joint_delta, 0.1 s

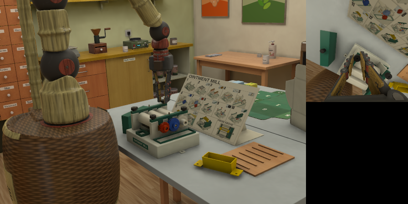R joints -8 -1 35 111 0 35 148, 458 58 872, 0 0 -100, 64 -77 0, 21. Torso joints 144. Base. Camera -219 -1152 1254, 44 85 -28, 88 -47 -6

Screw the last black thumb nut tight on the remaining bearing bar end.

R502502499497506505653515 B500500500
